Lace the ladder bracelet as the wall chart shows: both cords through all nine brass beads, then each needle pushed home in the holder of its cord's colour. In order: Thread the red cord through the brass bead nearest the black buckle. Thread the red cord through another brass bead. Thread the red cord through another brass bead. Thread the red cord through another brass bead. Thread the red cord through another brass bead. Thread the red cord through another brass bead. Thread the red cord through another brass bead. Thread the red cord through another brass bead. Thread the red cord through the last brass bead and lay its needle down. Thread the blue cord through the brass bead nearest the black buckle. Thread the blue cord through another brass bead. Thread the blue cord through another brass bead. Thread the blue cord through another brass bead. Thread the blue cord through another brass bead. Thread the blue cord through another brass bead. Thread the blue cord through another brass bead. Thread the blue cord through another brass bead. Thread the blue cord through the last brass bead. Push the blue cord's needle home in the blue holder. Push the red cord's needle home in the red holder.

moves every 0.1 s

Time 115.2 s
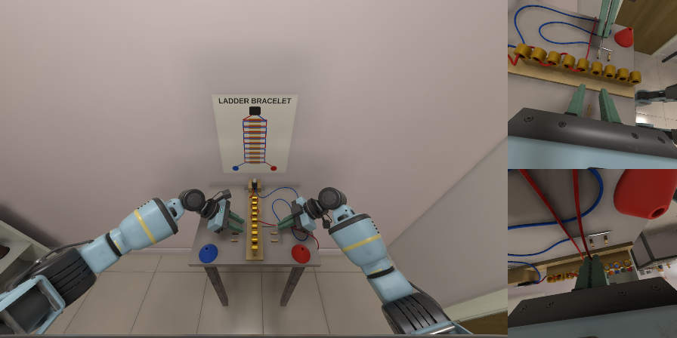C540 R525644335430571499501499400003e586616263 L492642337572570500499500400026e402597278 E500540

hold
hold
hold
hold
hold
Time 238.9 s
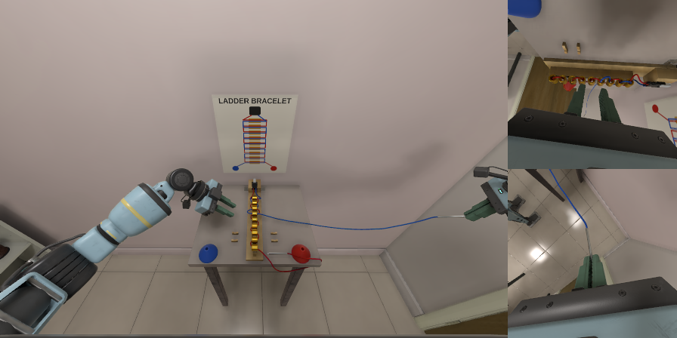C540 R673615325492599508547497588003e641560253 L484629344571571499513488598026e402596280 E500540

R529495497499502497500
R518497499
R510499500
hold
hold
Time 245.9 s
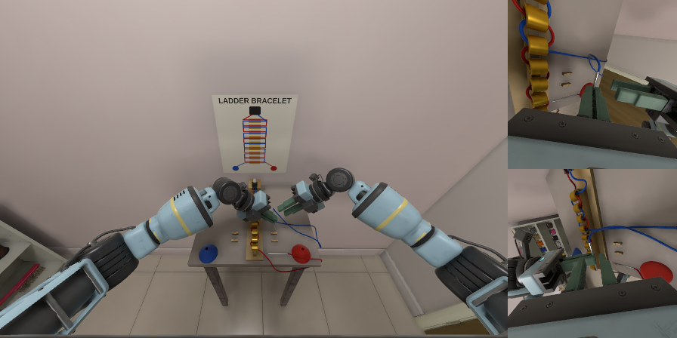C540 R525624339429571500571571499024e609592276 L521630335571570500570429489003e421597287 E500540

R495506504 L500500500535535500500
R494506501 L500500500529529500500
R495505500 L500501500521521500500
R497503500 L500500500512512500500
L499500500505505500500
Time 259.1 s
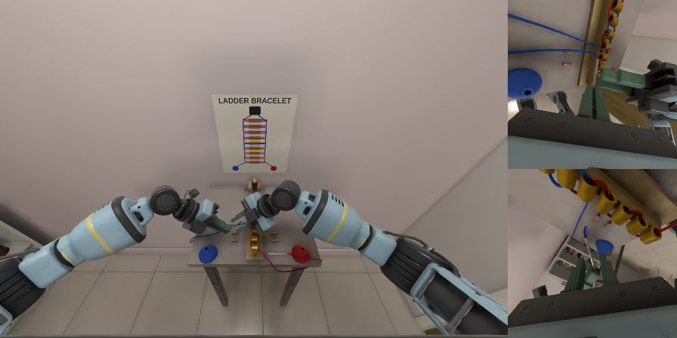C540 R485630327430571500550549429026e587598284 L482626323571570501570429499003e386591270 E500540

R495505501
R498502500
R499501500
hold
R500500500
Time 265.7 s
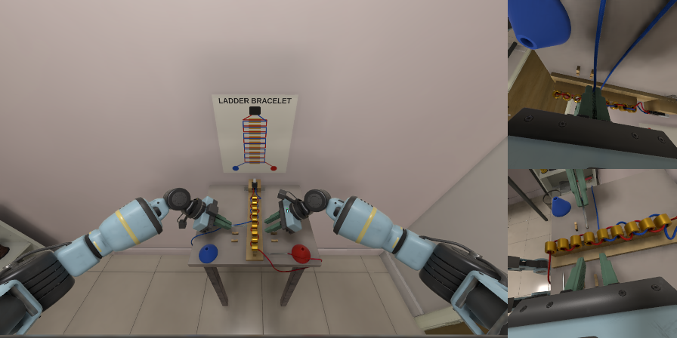C540 R513643335429570500500501600026e604594279 L480642336570571500500500600003e394594275 E500540

hold
hold
R499500500 L502499500
R498500500 L504499500
R496500501 L508499500
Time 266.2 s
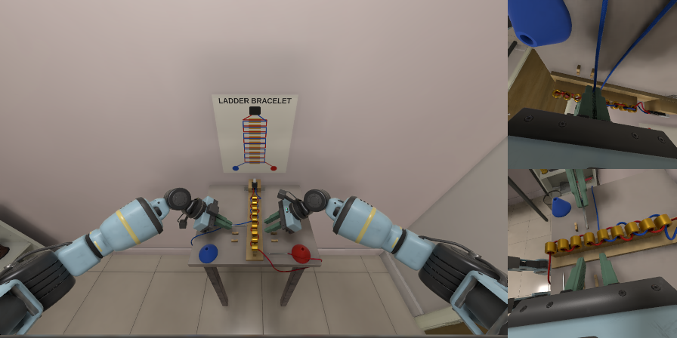C540 R512643335429570500500501600026e603594279 L481642336571571500500500600003e395594275 E500540

R494500501 L512500500
R494500500 L516500500
R495500500e499497503 L517500500
L518500500
L518500500
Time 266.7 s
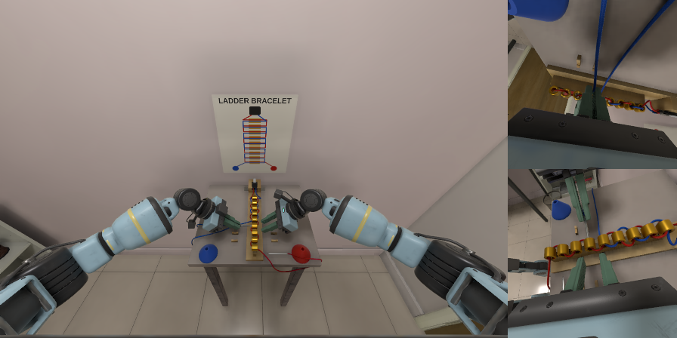C540 R510643335429570500500501600026e602593280 L489641336571571500500500600003e400596278 E500540

L518500500
R500499500 L516500500
L513499500
L508500500
L504500500
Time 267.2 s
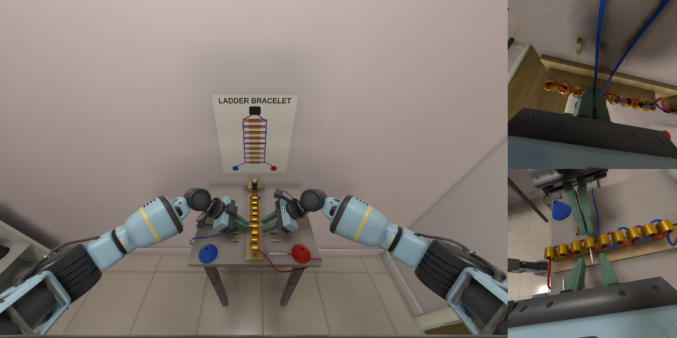C540 R510643335429570500500501600026e602593280 L497641336570571500500500600003e405597280 E500540

hold
hold
hold
R500500500500500499474
hold
hold
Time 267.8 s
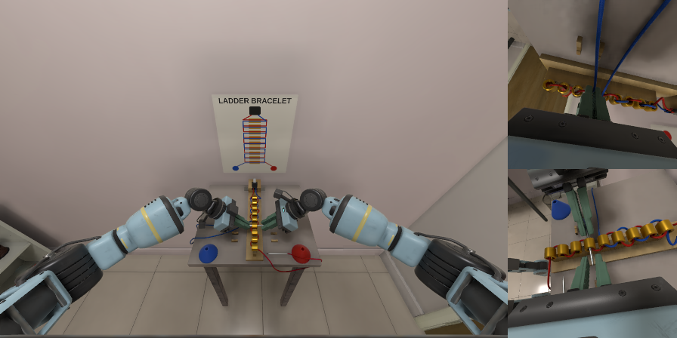C540 R510643335429571500500501600006e602593280 L497641336571571500500500600003e405597280 E500540

hold
hold
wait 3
L500500500500500500523
hold
hold
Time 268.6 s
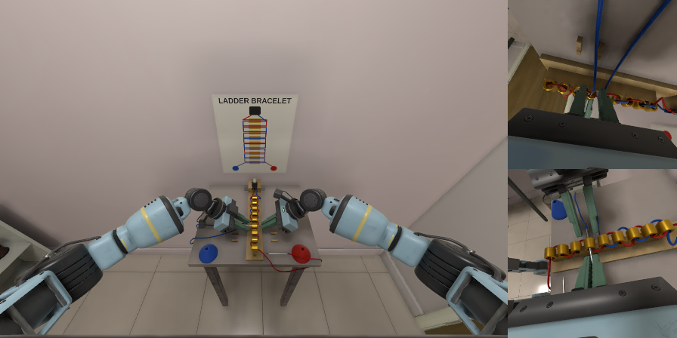C540 R510643335429571500500501600003e602593280 L497641336571571500500500600026e405597280 E500540

hold
R501500500 L500499500
R506500500 L498497500
R513500500 L496493500
R523500500 L493489499500501500500
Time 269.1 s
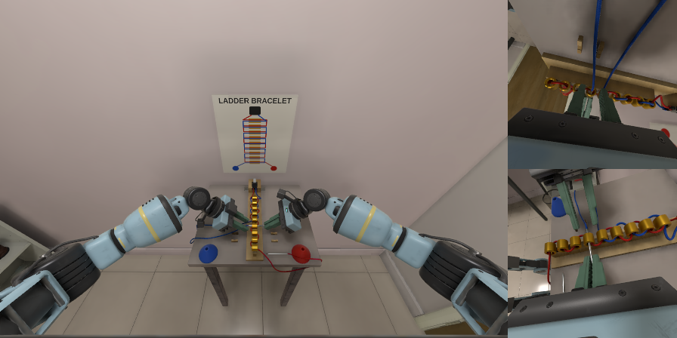C540 R514643335429571500500501600003e604593279 L496639336571571500500500600026e404596280 E500540

R533499500500501499500 L490485497501502500500
R544497501501502497500 L485483494503503500500
R552495502501502496500 L482482492505505499500
R558492503501503495500 L480484489506507499500
R560490504501504494500e531479484 L482488489506507500500e480491491
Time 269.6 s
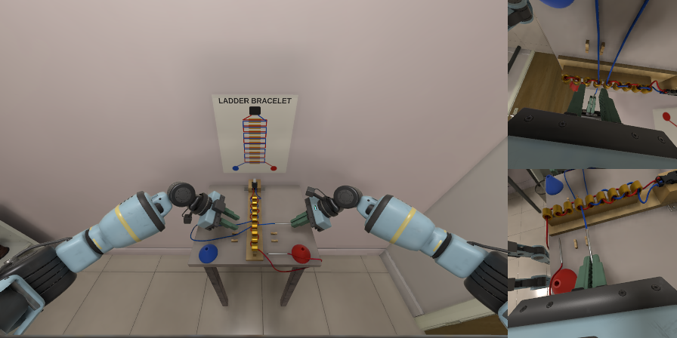C540 R540640336434575504505499600003e618588271 L487630332571570499509492599026e395593277 E500540

R562489505501504493500 L487491492505505500500e485492494
R563489504501504492500 L492494495503503500500
R563489504502505492500 L496498497501502500500
R563488505502505492500
R563489505502505493500
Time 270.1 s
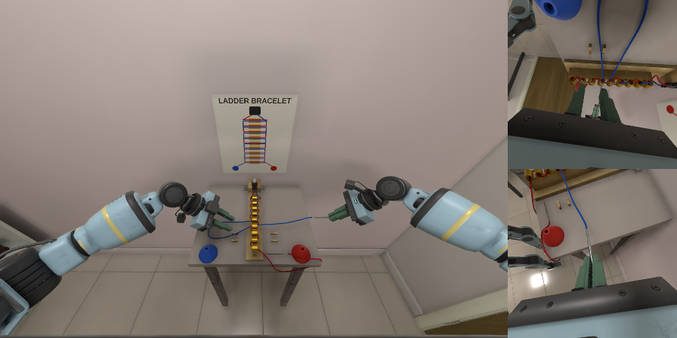C540 R575634338447584512513494599003e631577262 L484628330571570499513488598026e390590275 E500540

R563489504502505493500
R564489504501505492500e514481487
R563488505501505492500e511482490
R562488504501505493500e508486491
R563488504502505493500e507488492
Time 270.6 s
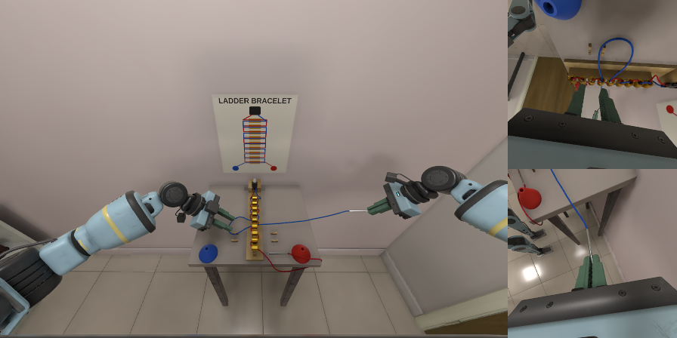C540 R610628341460590519521489597003e638568255 L484628330571570499513488598026e391590275 E500540

R564489504502505492500e505489495
R564489504502505492500
R564487505502505492500
R562490504501505492500
R558490504501504493500
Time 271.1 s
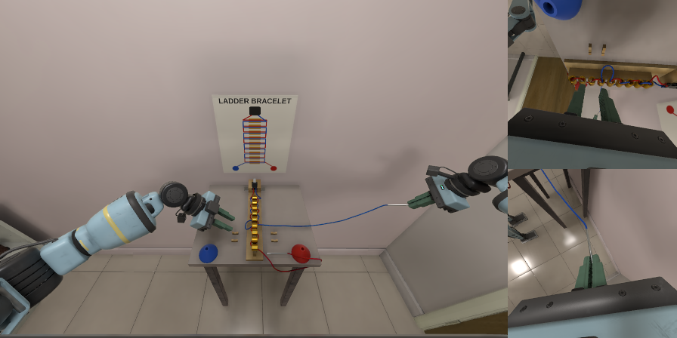C540 R644622343475594524528483595003e640564255 L484629330571570499513488598026e391590275 E500540

R552491504501503495500
R542493504501502496500
R532495504501502497500
R520497503
R510499502
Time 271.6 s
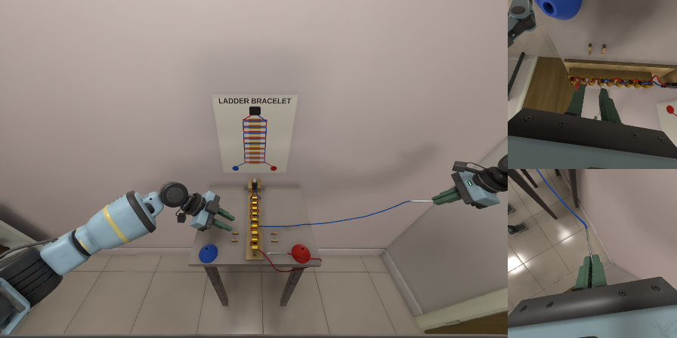C540 R662619344480594526530480593003e636562262 L484629330571570499513488598026e391590275 E500540

R504500501
hold
hold
hold
R494500498499501500500
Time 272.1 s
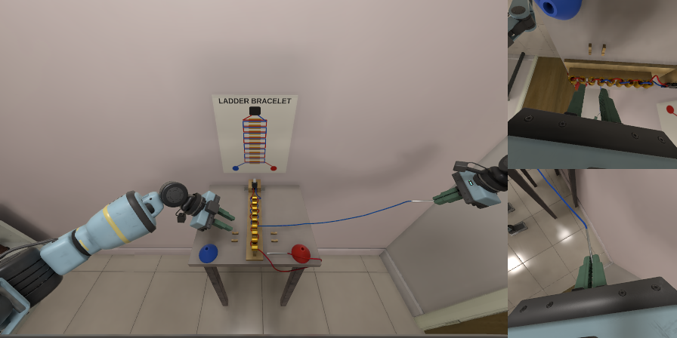C540 R663619345480595526530480593003e635562263 L484629330571570499513488598026e391590275 E500540

R486500496498503501500
R474501493496506502500
R463502489494509503500e512496477
R452502485493511503500
R444502483492513504500
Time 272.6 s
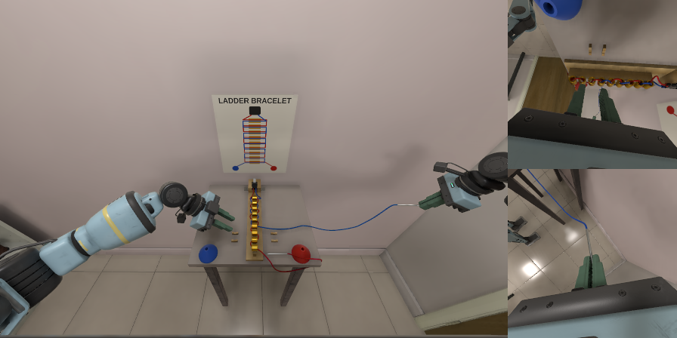C540 R643619339481596520545490589003e641561253 L484628330571570499513488598026e391590275 E500540

R441502483491514504500
R441503483491514505500
R441503483491514505500
R440502483491514504500
R440503482491513504500
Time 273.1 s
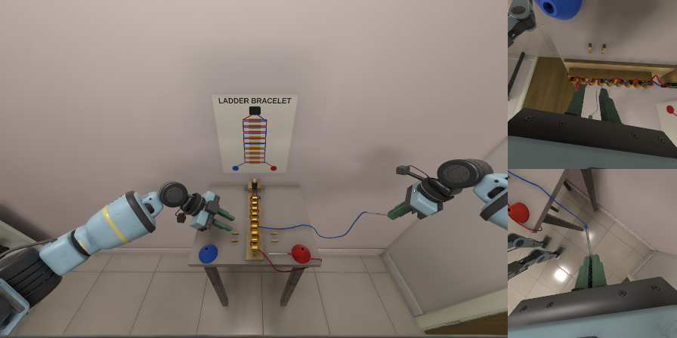C540 R611621329478597510567507574003e642561249 L484628330571570499513488598026e390590275 E500540

R440503482491514504500e496503508
R441502483491514505500 L502500500501501500500
R440501484491514505500 L505499499502502500500
R441504485490514506500 L510499497504504500500
R439503486490515508500 L515497496507506500500
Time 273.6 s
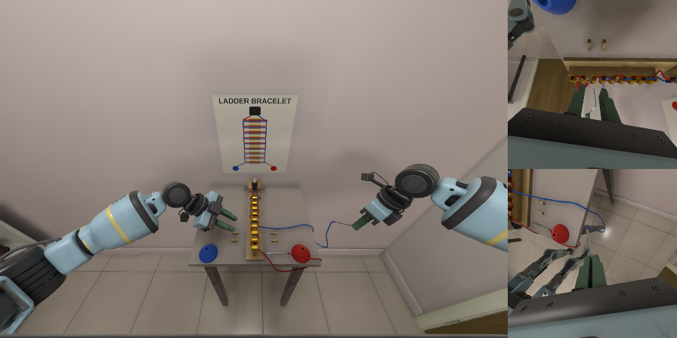C540 R579622321470595500582525551003e639566255 L487628329571570499518483597026e392591276 E500540

R438503488490517512500 L522496495509509500500
R437503490489518516500e488515515 L527495494511511500500
R437503493489518519500 L530494493512512500500
R437503495489518520500 L531493492513512500500
R440503496491517518500 L531493493513512499500
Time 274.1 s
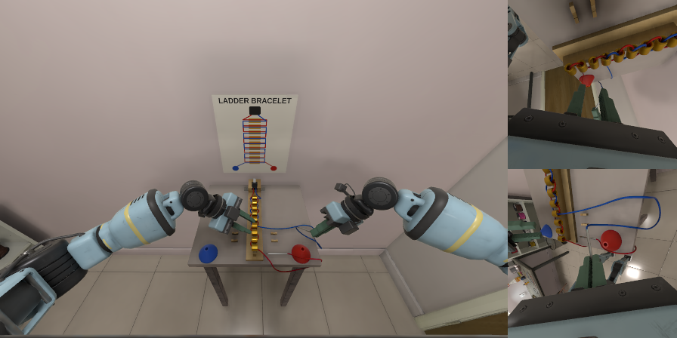C540 R544624316442581496580558515003e632575263 L502625325571571500537463585026e399592280 E500540

R446504497492515516500 L531495493512512499500
R456506500494511512500 L528498494511511500500
R464507502496507507500 L526501495509509500500
R475506502499503503500 L522505496506506500500e516501507
R483505501 L519509498504503500500
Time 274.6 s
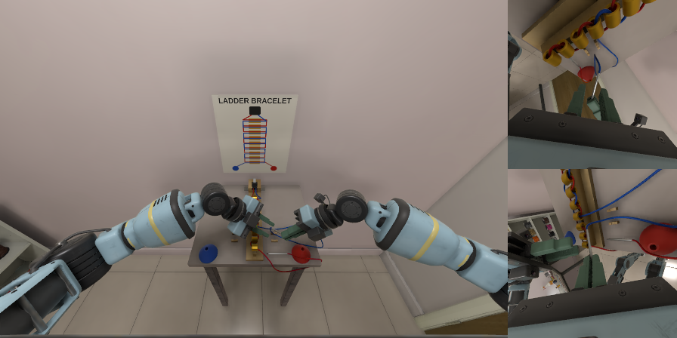C540 R524627316430572500572570499003e623585267 L516625323571570500550450571026e409594285 E500540

R491504501 L515511499
R496503500 L512511499
R499501501 L508508500
L504505500
L502502500
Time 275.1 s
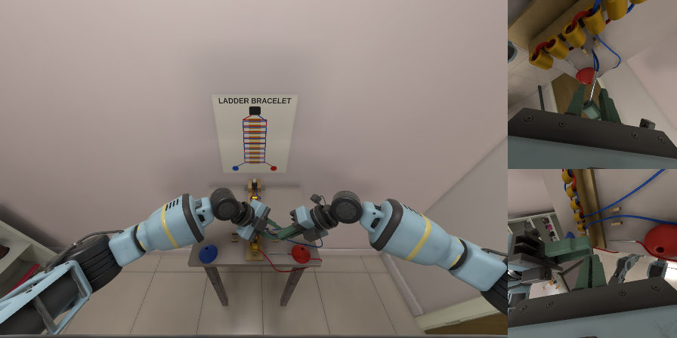C540 R522628316430572500572570499003e621587269 L521630322571570500550449570026e414596285 E500540

hold
hold
hold
L500500500500500500474
hold
hold
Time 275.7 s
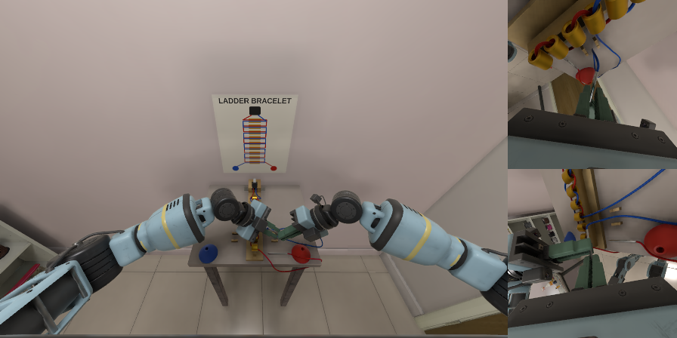C540 R522628316430572500572570499003e621587269 L521630322571570500550449570004e414596285 E500540

hold
hold
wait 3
R500500500500500500521
hold
hold
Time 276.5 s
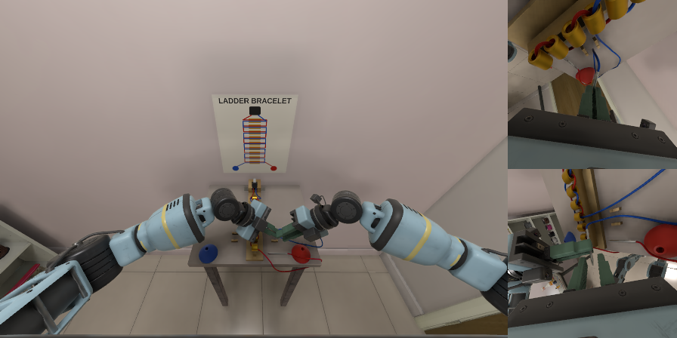C540 R522627316430572500572570499025e621586269 L521630322571570500550449570003e414596285 E500540

hold
R502498500
R506494500500500501500
R508492504 L499500500505506500500
R507493510 L499500500515516500500
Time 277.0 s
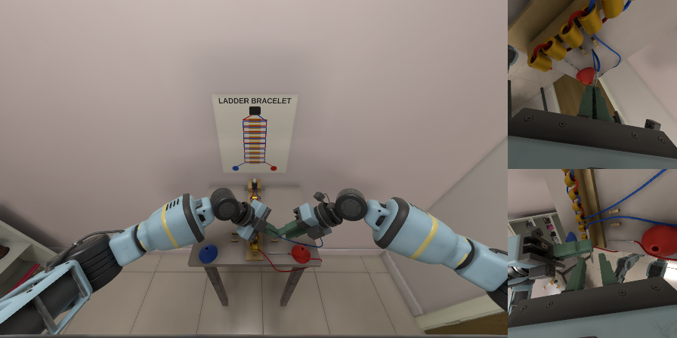C540 R525625317430571500571570499024e623585268 L521630322571570500554445564003e414596285 E500540

R505495516 L500500501525526500500
R503498519e495496509 L500501500532532500500
R501500519 L500501500535535500500
R499501515 L499500500537537500500
R496503510 L499500500536537500500e497491505
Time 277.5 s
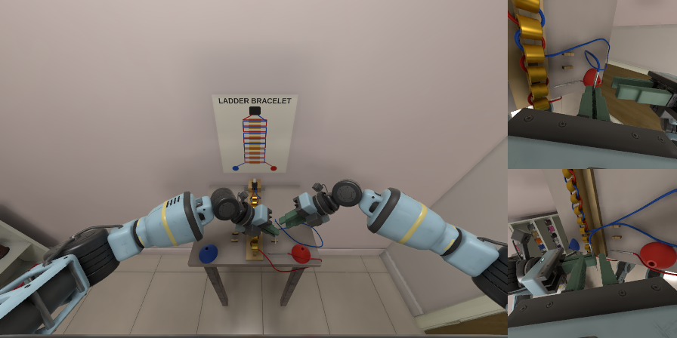C540 R525625326430571500571570499024e620584272 L521630322571570499569430480003e413593287 E500540

R495505505 L500500500535535500500
R494506501 L500500500530530500500
R495506499 L500500500522522500500
R497504499 L500500500513513499500
L500500500505506499500
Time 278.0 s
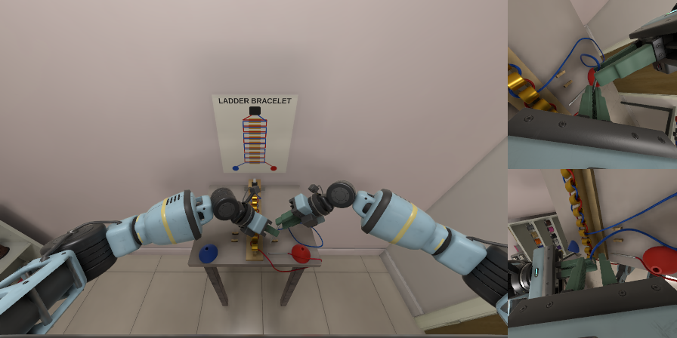C540 R523627327430571500571570499024e617586273 L521630323571570499549449429003e412590289 E500540

L500500500501501500500
hold
hold
R500500500500500500476
hold
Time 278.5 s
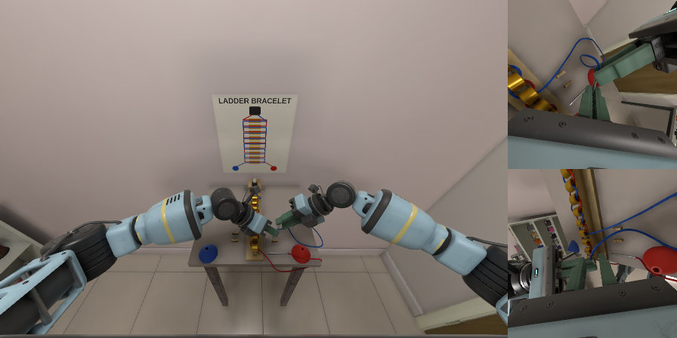C540 R523627327430571500571570499016e617586273 L521630323571570499549450429003e412590289 E500540

hold
hold
hold
hold
L500500500500500500523
hold
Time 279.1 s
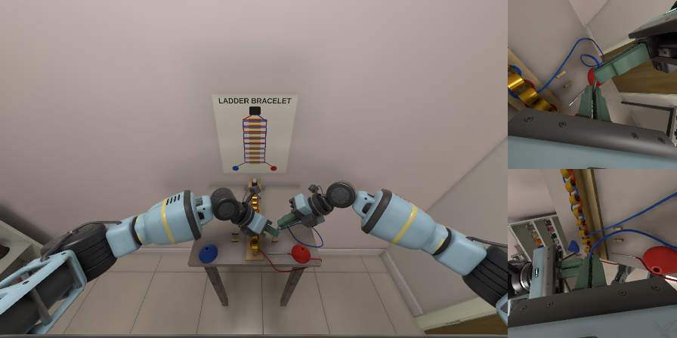C540 R523627327430571500571570499003e617586273 L521630323571570500549450429012e412590289 E500540

hold
hold
L499499500
R500499500500501501500 L497497500
R500500500498502501500 L494495500501501500500
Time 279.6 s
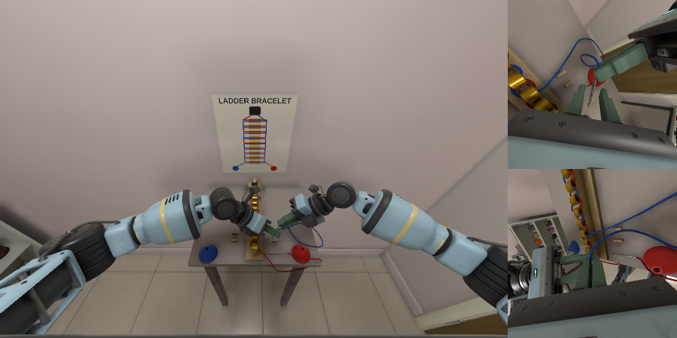C540 R523627327429571500571571498003e617586273 L520629323571570500549450429026e412590289 E500540

R501502500495505500500 L488494502503503500500
R501503501491509500500 L482495503506506500500
R502505501486514500500 L475496505511511500500
R503507501482518500500 L470499507515515500500
R504508500479521500500 L468503508517518500500e478492493
